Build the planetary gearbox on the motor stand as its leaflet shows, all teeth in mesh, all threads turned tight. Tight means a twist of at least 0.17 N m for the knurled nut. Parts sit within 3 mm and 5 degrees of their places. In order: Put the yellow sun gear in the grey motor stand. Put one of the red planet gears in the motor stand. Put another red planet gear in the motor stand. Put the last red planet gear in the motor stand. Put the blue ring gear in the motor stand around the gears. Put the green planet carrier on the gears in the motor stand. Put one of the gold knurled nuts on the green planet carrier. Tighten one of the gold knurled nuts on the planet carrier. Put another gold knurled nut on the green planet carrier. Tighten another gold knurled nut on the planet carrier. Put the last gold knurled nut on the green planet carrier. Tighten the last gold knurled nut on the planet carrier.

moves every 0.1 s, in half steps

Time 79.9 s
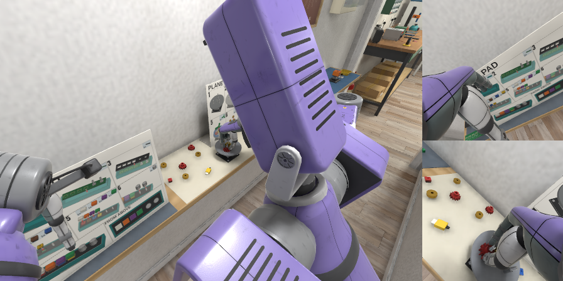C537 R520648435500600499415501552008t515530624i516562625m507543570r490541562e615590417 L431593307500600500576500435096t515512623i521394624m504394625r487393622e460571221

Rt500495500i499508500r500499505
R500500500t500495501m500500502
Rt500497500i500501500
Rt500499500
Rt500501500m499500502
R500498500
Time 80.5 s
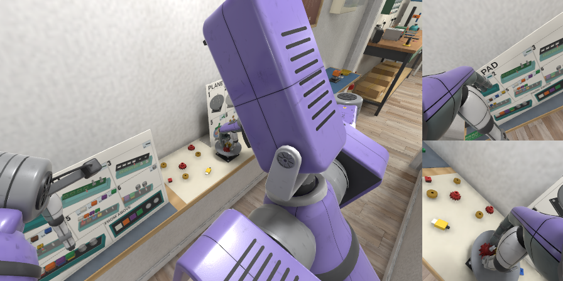C537 R520648435500600499415501552016t515525624i515568626m506543573r490540566e615590417 L431593307500600500576500435096t515512623i521394624m504394625r487393622e460571221

R500496500m500500502
R500496500
hold
hold
hold
R500476500t500498500i500502500
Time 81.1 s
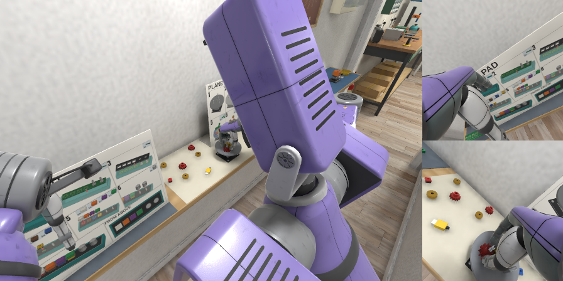C537 R520647435500600499415501552015t515526625i515568626m507543574r490540566e616590417 L431593307500600500576500435096t515512623i521394624m504394625r487393622e460571221

R497450499
R479428495500502500500
R455426486500506500500e456464524
R419448475500512500500e417444539 Le500496500
R389480465500518500500
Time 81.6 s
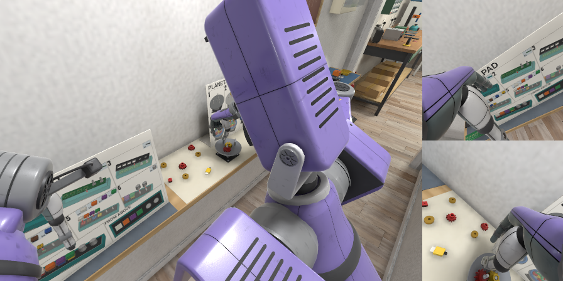C537 R508632431500600499418501558018t515524625i515570626m507543574r490540566e607583421 L431593307500600500576500435096t515512623i521394624m504394625r487393622e460570221

R376496461502520499500
R375502459502518499500e350458525
R385518461500518500500e358468510
R396536465501520502500
R426558476
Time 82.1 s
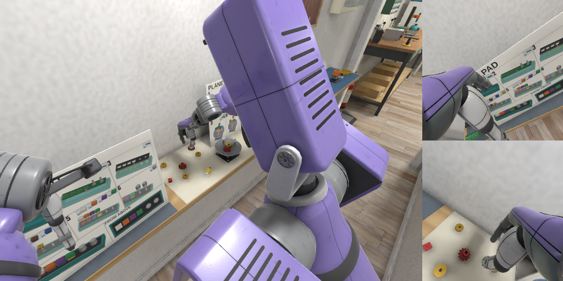C537 R477637421500600500429501571018t515524625i515570626m507543574r490540566e568573427 L431593307499600500576500435096t515512623i521394624m504394625r487393622e460570221

R455574486501504502500
R481568494
R495552498e485524501
R500528500e496506500
Re500502500
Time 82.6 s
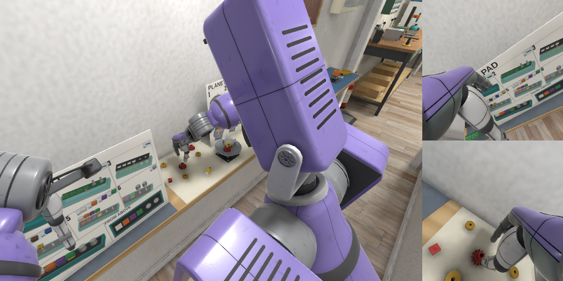C537 R473650420500600500430500571018t515524625i515570626m507543574r490540566e559579427 L431593307499600500576500435096t515512623i521394624m504394625r487393622e460570221

hold
hold
R503516501
R504534498
R504542498
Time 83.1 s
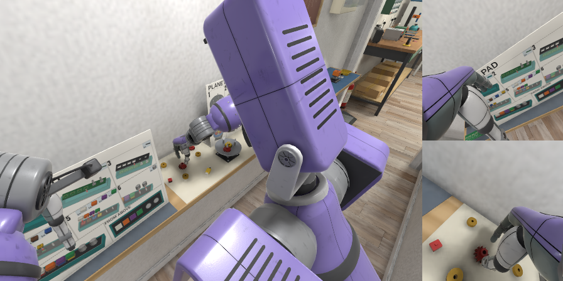C537 R473655420500600500430500571018t515524625i515570626m507543574r490540566e559582427 L431593307500600500576500435096t515512623i521394624m504394625r487393622e460570221

R500536500
R500528500
R500520500
hold
R500502500
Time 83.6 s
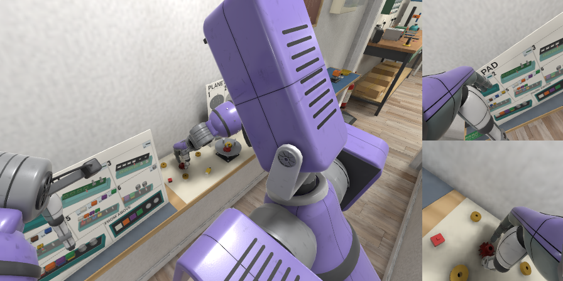C537 R473661420500600500430500571018t515524625i515570626m507543574r490540566e558585427 L431593307500600500576500435096t515512623i521394624m504394625r487393622e460570221

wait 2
Rt500506500i500495500
hold
Rt500506500i500494500
Rt500505500i500494500
Rt500504500i500494500
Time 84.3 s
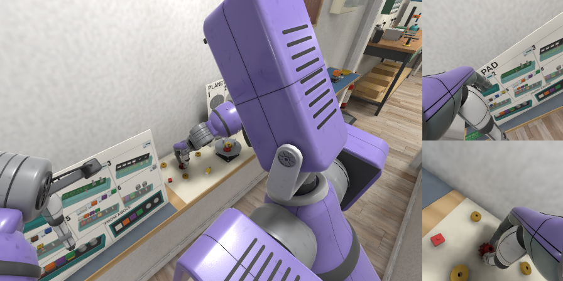C537 R473661420500600500430500571007t515531625i515563626m507543574r490540566e558585427 L431593307500600500576500435096t515512623i521394624m504394625r487393622e460570221

Rt500505500i501494500
Rt500500499i501494500
Rt500504498i501495498
Rt500509497i501491496m500500497r500500498
Rt501514496i502488495r500500497
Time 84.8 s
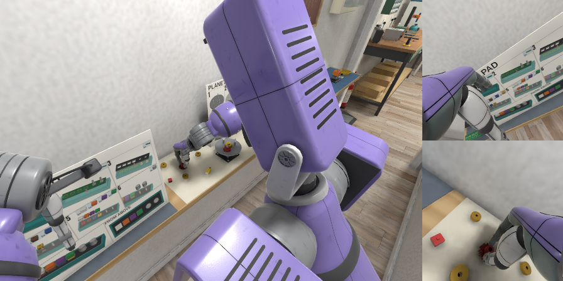C537 R473661420500600500430500571007t515531624i516561626m507543573r490540565e558585427 L431593307500600500576500435096t515512623i521394624m504394625r487393622e460570221

Rt501512497i501490496m500500497
Rt501508498i501493498m500500497r500500497
Rt501507499i501494499m500500497r500500497
Rm500500497
Ri501494498m500500497r500501498
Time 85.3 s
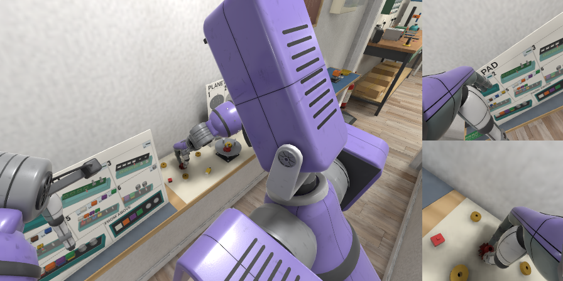C537 R473660420500600500430500571006t515531625i516561626m507544568r490540561e558585427 L431593307500600500576500435096t515512623i521394624m504394625r487393622e460570221

R500490500
R500466500e504476500
R501438502e511464499
R503416501e517458498
R512404505e530452498
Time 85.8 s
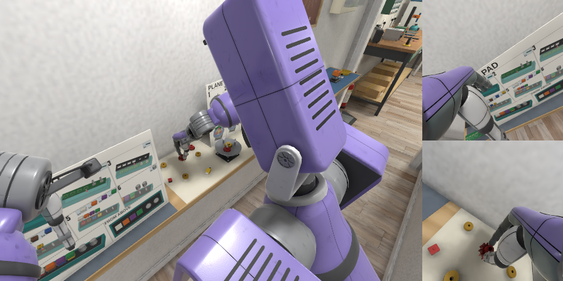C537 R474646420500600500430500571006t515531625i516561626m507544567r490541560e560579427 L431593307500600500576500435096t515512623i521394624m504394625r487393622e460570221

R531410514500498500500e550458498
R557426525500496500500
R590452538499492498500i501493498
R608470547500490500500t501508498i501492498r500501499
R617490552500490500500t501509497i501490497m500501498r500501498
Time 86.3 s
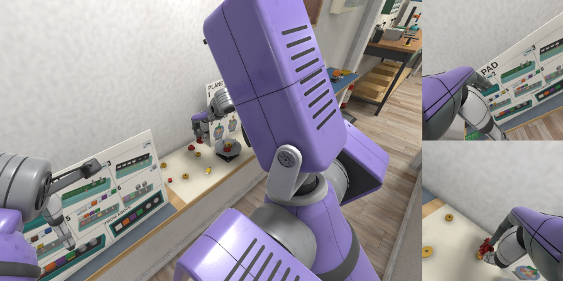C537 R495631429499600500426499567006t515532625i516561626m507544567r490542559e585575427 L431593307500600500576500435096t515512623i521394624m504394625r487393622e460571221

R619500551499492498500t501510497i501489497r500501498
R621500552499492498500t501509497i502490497m500501497r500501498
R616504550499492498500t501510497i502489497r500501498
R605510546499492498500t501511497i502488496
R583518537500494500500t501512497i501487496m500500499
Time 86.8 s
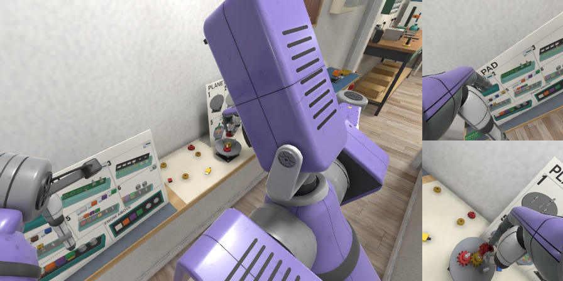C537 R525633442499600500421500561007t515531624i516561626m507545564r490543556e617588416 L431593307500600500576500435096t515512623i521394624m504394625r487393622e460571221

R551530522500496500500
R521528510i502487496
R506516504t501509497i502491497
Rt501506498i501494498m500500501
Rm500500502r500499502
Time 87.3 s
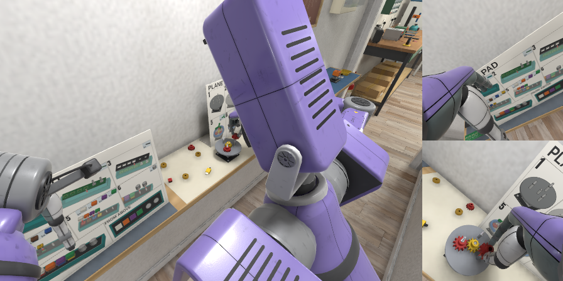C537 R530637444499600500420500560007t515531624i516561626m507545563r490543556e623591412 L431593307500600500576500435096t515512623i521394624m504394625r487393622e460570221

Rm500499503
Rr500499502
R500504500
R501510502
R501512502
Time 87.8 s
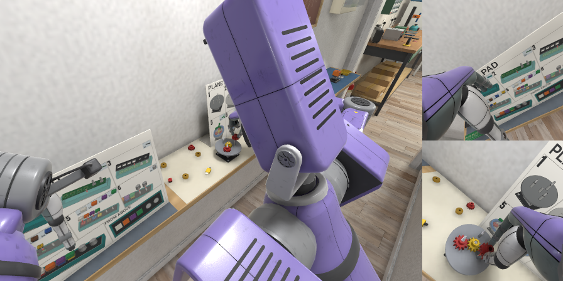C537 R530639444500600500420500560006t515531624i516561626m507544566r490542558e623591412 L431593307500600500576500435096t515512623i521394624m504394625r487393622e460570221

R500514500
R500518500
R500522500
R500526500
R500526500
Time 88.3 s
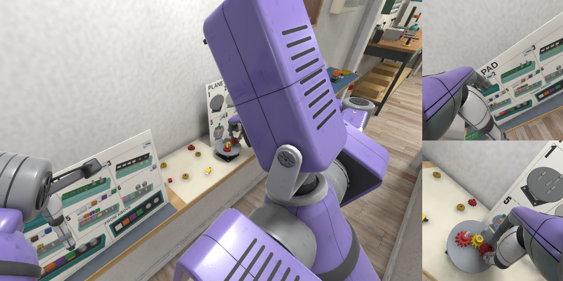C537 R530644444500600500420500560006t515532624i515561626m507544566r490542558e623592412 L431593307500600500576500435096t515512623i521394624m504394625r487393622e460570221

R500520500
R500516500
R499516498
R500514500
hold
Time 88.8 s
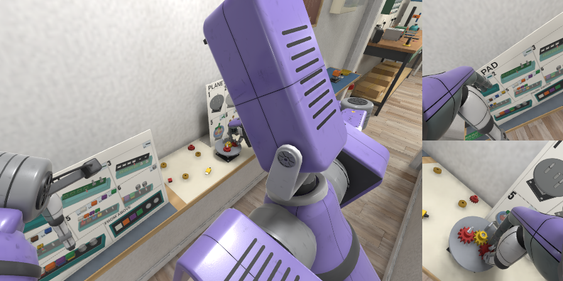C537 R530648444499600500420500560006t515531624i515561626m507544566r490542558e622592412 L431593307500600500576500435096t515512623i521394624m504394625r487393622e460570221

hold
Ri501493498m499500501r500500501
Rt501504499i501496499m499500502r500499502
Rt500499500i500502500r500499505
Rt500495500i499506500m500500507r500499506
R499500498t500494500i499507500r500499505
Ri499507500
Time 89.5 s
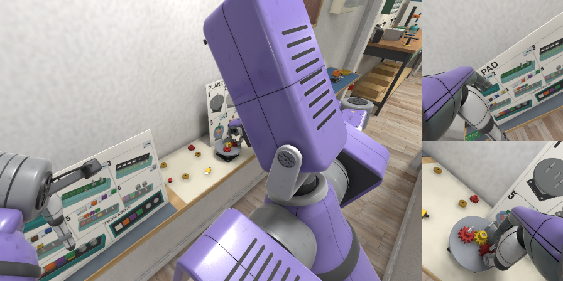C537 R530648444500600500420500560012t515528624i515566626m506543572r490541565e622592412 L431593307500600500576500435096t515512623i521394624m504394625r487393622e460570221

Rt500498500m500500502
Ri500501500
Ri500499500
R500498500
hold
R500496500
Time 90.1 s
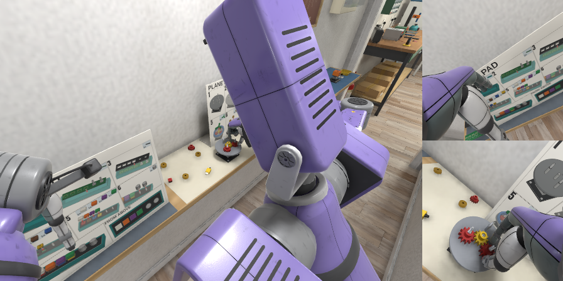C537 R530648444500600500420500560015t515525624i515568626m506543574r490540566e622592412 L431593307500600500576500435096t515512623i521394624m504394625r487393622e460570221

hold
hold
hold
R500476500t500498500i500502500
R498450501
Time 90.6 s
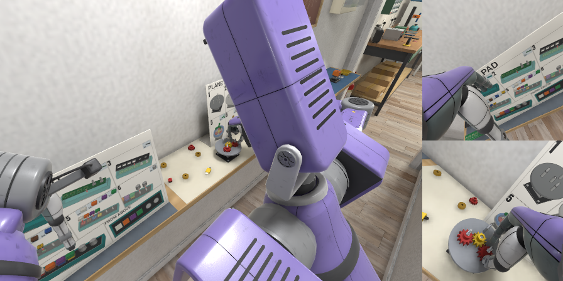C537 R530644444499600500420500560016t515525624i515569626m506543574r490540566e622592412 L431593307500600500576500435096t515512623i521394624m504394625r487393622e460570221

R482432500498510501500
R461430497499522503500
R431452496499544503500
R409478496498564505500
R399494499497572508500e366454555
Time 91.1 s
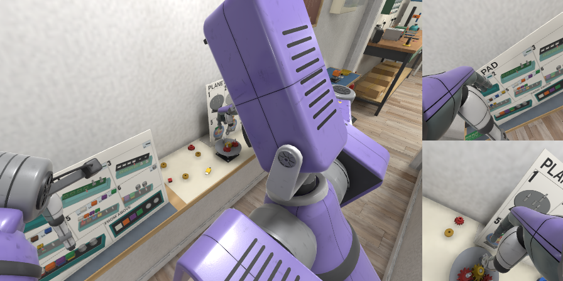C537 R513632443496600499448499585018t515524624i515570626m506543574r490540566e608585421 L431593307499600500576500435096t515512623i521394624m504394625r487393622e460570221

R394498503497576508500e349452548
R395500514499576507500e337460531
R394504521499574507500e335474514
R404516527499574507500e344490501
R421534530498566505500
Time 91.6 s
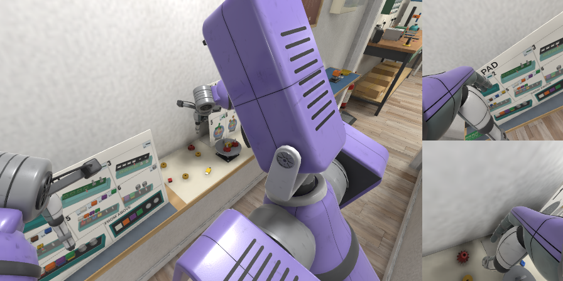C537 R489633448490599501508499600018t515524624i515570626m506543574r490540566e567577427 L431594307500600500576500435096t515512623i521394624m504394625r487393622e460570221

R444560523500542504500
R469576513501516502500
R488572508
R497554504
R500528500
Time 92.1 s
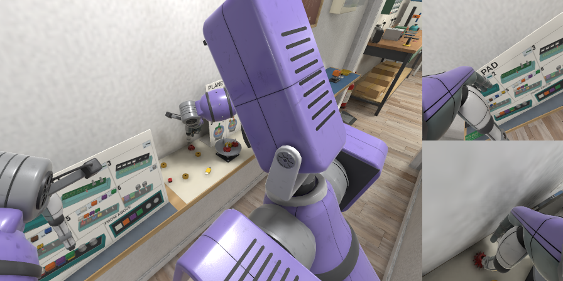C537 R480649451489599503527500596018t515524624i515570626m506543574r490540566e553585426 L431593307499600500576500435096t515512623i521394624m504394625r487393622e460571221

hold
hold
hold
R502518499499500503500e500502500
R504534498
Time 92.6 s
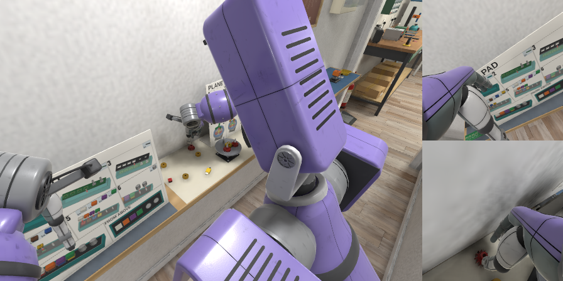C537 R480653451488599503527500596018t515524624i515570626m506543574r490540566e553586426 L431593307499600500576500435096t515512623i521394624m504394625r487393622e460571221

R504542498
R502538499
R500530500
R500518500
R500510500
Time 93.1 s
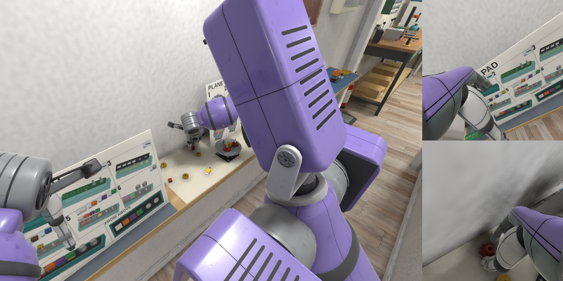C537 R481661451488599503527501596018t515524624i515570626m506543574r490540566e552590426 L431593307500600500576500435096t515512623i521394624m504394625r487393622e460571221

hold
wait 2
Rt500505500i500495500
hold
Rt500505500i500494500
Rt500504500i500499500
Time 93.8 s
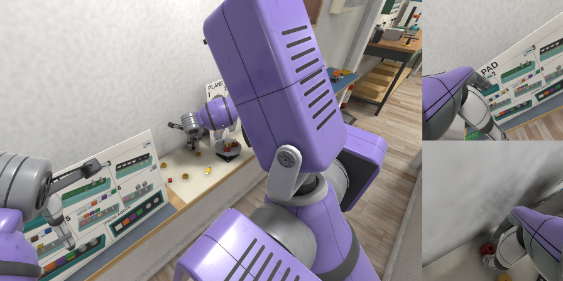C537 R481661451488599503527501596012t515528624i515566626m506543574r490540566e552590426 L431593307500600500576500435096t515512623i521394624m504394625r487393622e460570221

Rt500504500
Rt500504500
Rt500504500
Rt500505500
Rt500505500
Rt500501500i500498500
Rt500504498i500494498
Rt501508497i501490497m500500497r500501498
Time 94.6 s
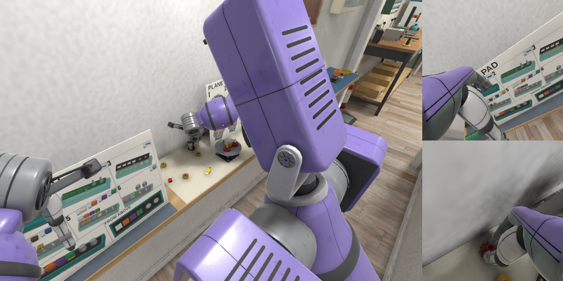C537 R481661451488599503527501596005t515533624i515564625m506543574r490540566e552590426 L431593307500600500576500435096t515512623i521394624m504394625r487393622e460570221

Rt501511496i501488496r500500497
Ri502489497m500500497
Rm500500497r500500497
Rt501508498i501493498m500500497r500500497
Rt501506498i501494498m500500497
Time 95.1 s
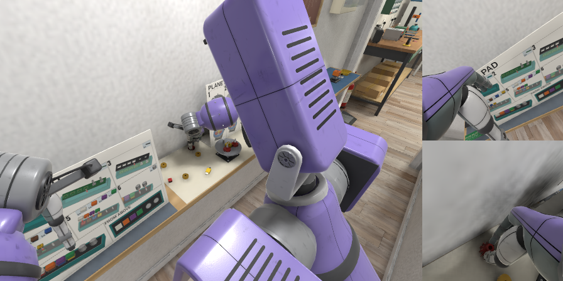C537 R481661451488599503527500596006t515533624i515564625m506544569r490540561e552590426 L431593307500600500576500435096t515512623i521394624m504394625r487393622e460570221

Rt500505499i500495499m500500497r500501497
Rm500500497
R500490500
R500470500t501506498i501494498
R500444500m500501499e510470502
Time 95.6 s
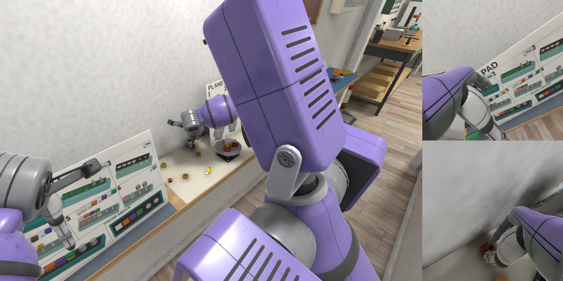C537 R481656451488599503527501596006t515533624i515564625m507544566r490542558e553589426 L431593307500600500576500435096t515512623i521394624m504394625r487393622e460571221

R500422500t501504499i501496499m500501500e512458501
R505412497m500500501e513454500
R513408494r500500501
R535422485
R565444470500502500500t500506499i500494499
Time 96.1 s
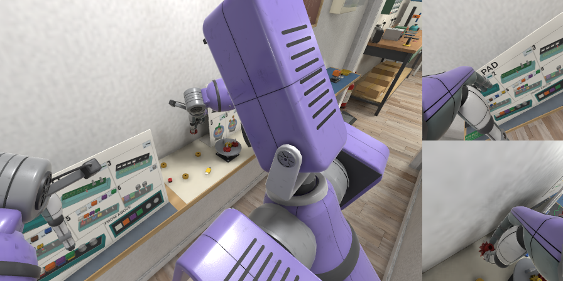C537 R486634448487599503527500596006t515534624i516564625m507544566r490542559e559578427 L431594307500600500576500435096t515512623i521394624m504394625r487393622e460570221

R592468470t501507498i501493498m500500499r500501499
R611488481499502498500t501508498i501492498m500501498r500501498e602498508
R614500495t501509497i502491497e609508500
R603512509497502499500t501510497i502490497m500501498r500501498e602516494
R578522513i501489497
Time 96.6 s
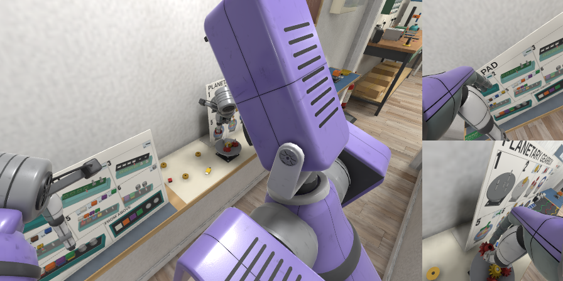C537 R514633446487599503529501596006t515534624i516564625m507545564r490543557e585579427 L431593307500600500576500435096t515512623i521394624m504394625r487393622e460570221

R545528509
R519526502m500500499
R505514502t500507498i501493498
R500504500500502500500t500504499i501496499m500500501
Rm500499502r500499502
